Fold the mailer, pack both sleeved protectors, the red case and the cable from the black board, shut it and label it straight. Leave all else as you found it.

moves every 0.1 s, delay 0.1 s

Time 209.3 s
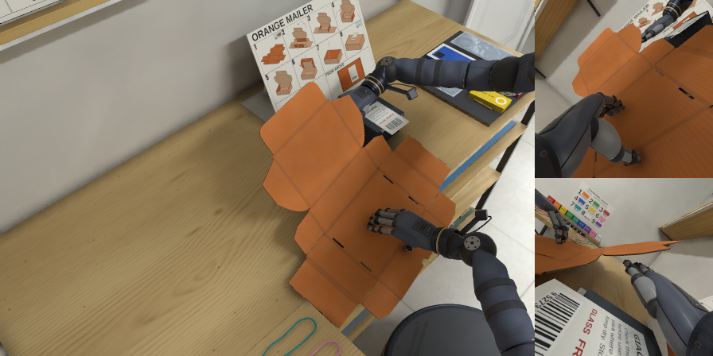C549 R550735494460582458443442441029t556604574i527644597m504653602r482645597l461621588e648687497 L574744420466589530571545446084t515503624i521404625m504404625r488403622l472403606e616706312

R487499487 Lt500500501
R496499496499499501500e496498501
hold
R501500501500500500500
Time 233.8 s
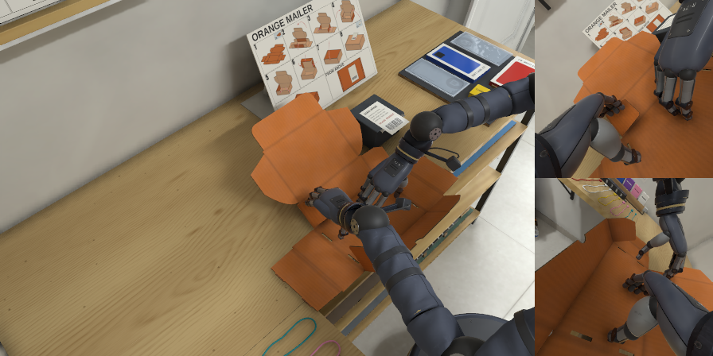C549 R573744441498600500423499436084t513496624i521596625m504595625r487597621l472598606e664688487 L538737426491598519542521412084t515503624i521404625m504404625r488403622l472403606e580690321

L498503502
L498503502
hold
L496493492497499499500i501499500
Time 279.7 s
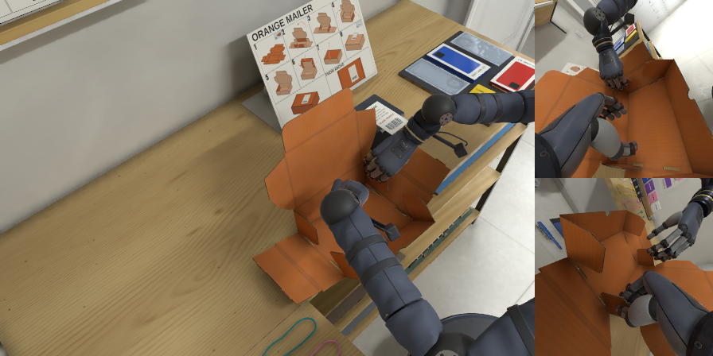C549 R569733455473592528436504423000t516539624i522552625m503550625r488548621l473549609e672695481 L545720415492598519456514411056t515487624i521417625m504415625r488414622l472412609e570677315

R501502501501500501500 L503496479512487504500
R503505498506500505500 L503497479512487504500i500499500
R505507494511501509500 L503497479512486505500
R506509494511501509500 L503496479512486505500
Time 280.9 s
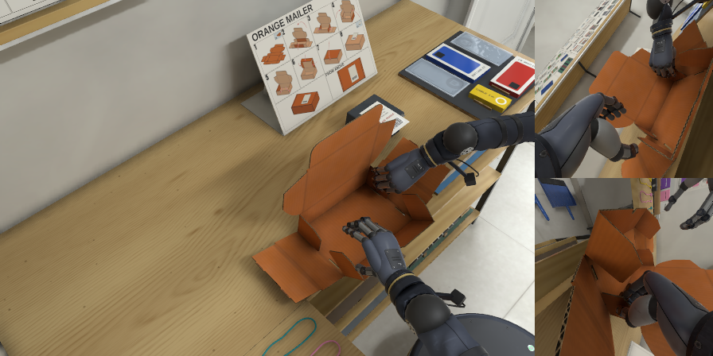C549 R572736452455576547435509425000t515539623i522552625m503549625r488547621l473549609e682700474 L548713389451571550504559420062t515491624i521415625m504415625r488414622l472412610e607682275

Ri498482490r501497498 L502498481512487505500
L501498481512487504500
L501500481511486504500
Ri500484493m502491495r500497499 L501503482511486505500
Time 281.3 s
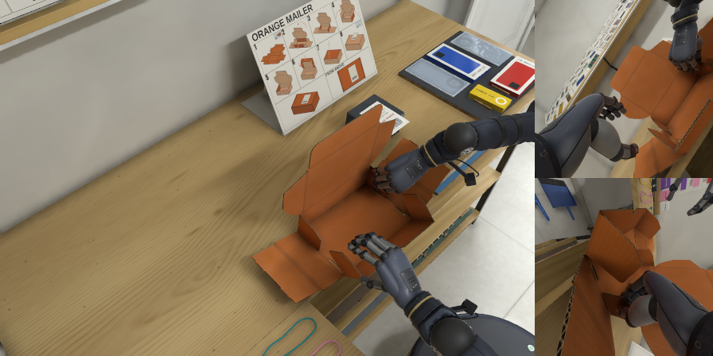C549 R572736452456576547435509425000t514539623i519552625m503549625r488547621l473549609e682700474 L549711380436558551514573434062t515491624i521415625m504415625r488414622l472412610e626687274

L500510483511486505500
L498525486509489503500
Rt502528486i497481490m499493496 L495539490507492502500
L493548495
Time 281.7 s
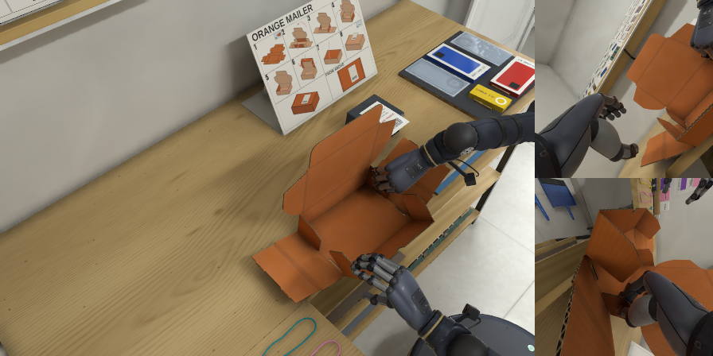C549 R572736452455576547435509425000t515539623i523552625m506550625r487548621l473549609e682700474 L548716372424546545521584449062t515491624i521415625m504415625r488414622l472412610e636691278

L493552499
Rt503529486i498482491m501492495r501496498 L492553501
L492553501
L493553501
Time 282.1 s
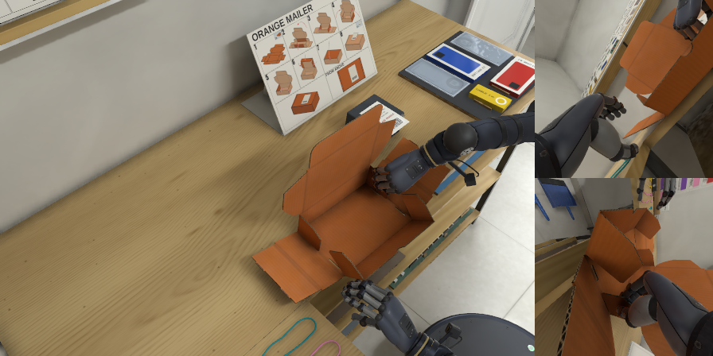C549 R572736452456576547435509425000t514539623i521552625m504550625r487547621l473549609e682700474 L546738370421543544521586453062t515491624i521415625m504415625r488414622l472412610e630696285

L494548500e482513527
L496528500
L498509500
hold
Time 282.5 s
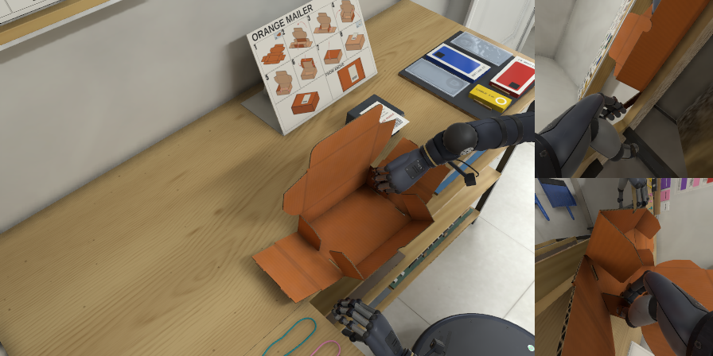C549 R572736452456576547435509425000t514539623i521552625m505550625r487547621l473549609e682700474 L543756370421543544521586453062t515491624i521415625m504415625r488414622l472412610e623702295

hold
hold
hold
L498501500
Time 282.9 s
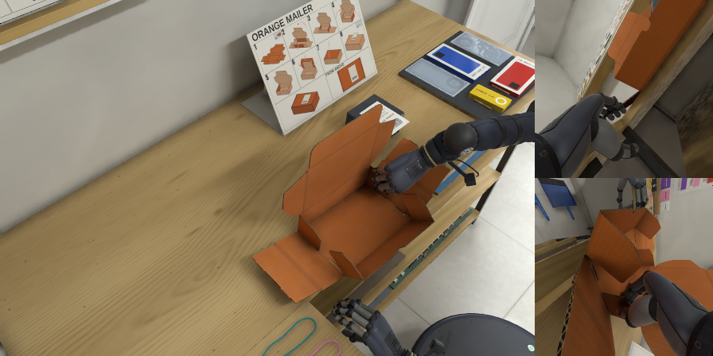C549 R572736452456576547435509425000t514539623i521552625m505550625r487547621l473549609e682700474 L543756370422544544521586453062t515491624i521415625m504415625r488414622l472412610e623702295

Rt504529486i499483491m500493496
L498501501
hold
Ri500484492
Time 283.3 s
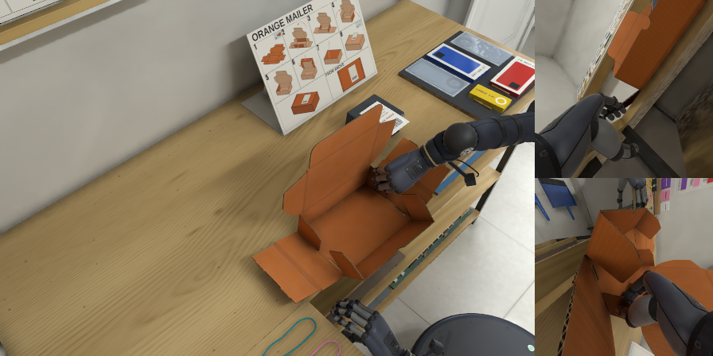C549 R572737452456576547435509425000t514539623i519552625m505550625r487547621l473549609e682700474 L543757370422544544521586453062t515491624i521415625m504415625r488414622l472412610e623702295

hold
Rt503522491i500488495m500495498r501497499
Rt502517494i499490496m500496498r501498499
R499507500497503497500t502513496i500492497m499497499
R498511499493507494500t502511497i500494498m499497499r501499500
R498514497490509492500t502509497i501495498
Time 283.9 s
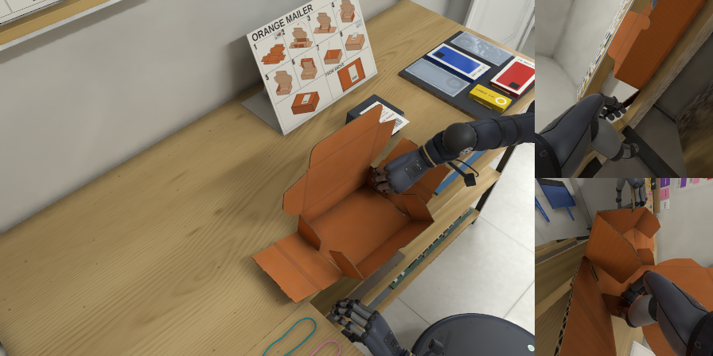C549 R572737452459578547433508426000t513537624i520551625m504550625r488548621l473549609e681701474 L543757370421544544521586453062t515491624i521415625m504415625r488414622l472412610e623702295

R498515496489510492500t503509497i500497499m500498499
R497514496489510492500t503508497r500499499
R498513495490510492500t504508498i500498500
R499509495492508494500m501499499
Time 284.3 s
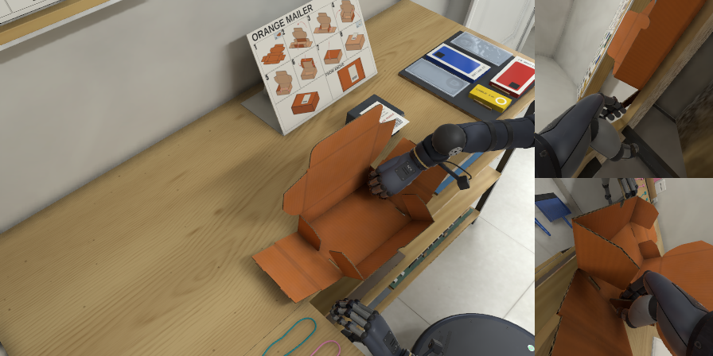C549 R571742451474589539424506436000t513536624i521551625m504550625r488548622l473549609e677703469 L543757370422544544521585453062t515491624i521415625m504415625r488414622l472412610e623702295

Rt503507498i500498499r500499500
Ri500500499m500499500
L500500500
Rt503507498m500499500
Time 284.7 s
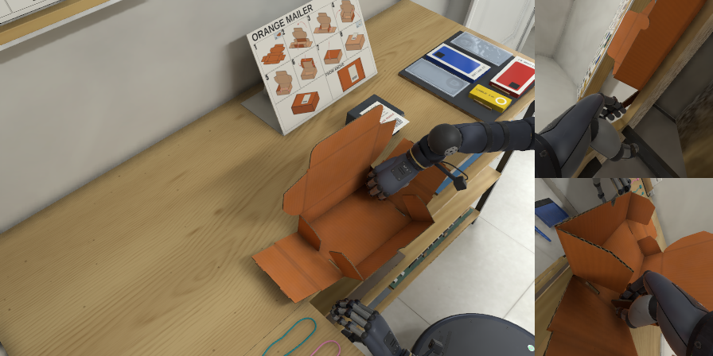C549 R571743450479591536421506440000t514536624i521551624m504550625r488549622l473549609e675703467 L543757370422544544521585453062t515491624i521415625m504415625r488414622l472412610e623702295

hold
hold
R501505498501500497500t504512497i500498500m500498499
R500505498504500494500t505518494i500496499m500497498r500498499
R499505497506500491500t505519493
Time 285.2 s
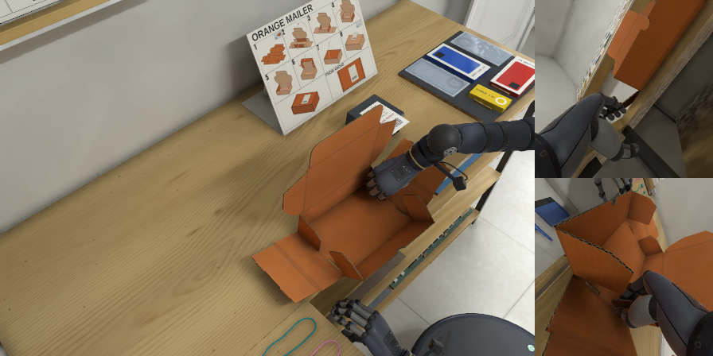C549 R571743450481591538421508440000t514536624i520550624m504550625r488548622l473549609e674703467 L543757370422544544521585453062t515491624i521415625m504415625r488414622l472412610e623702295

R499505497507500490500i500495498m500496498
R499506497507500491500
R499506497507500491500m500497499
R500505498505500493500
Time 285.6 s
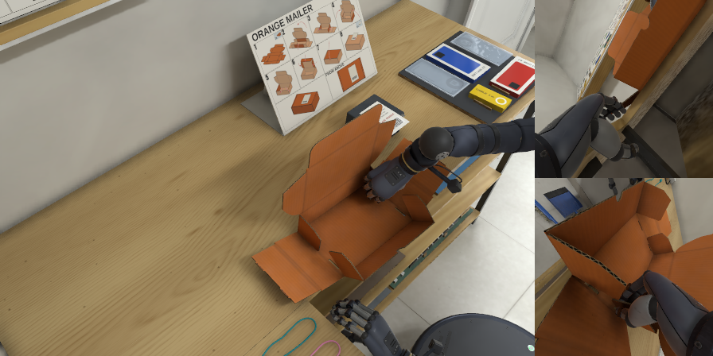C549 R570743449492588547423524442000t515536624i521550624m504549624r488547621l473549609e667703465 L543757370422544544521585453062t515491624i521415625m504415625r488414622l472412610e623702295

R501505498502500496500
R502505499
hold
R502505499
R502505498502500499500 L494500505
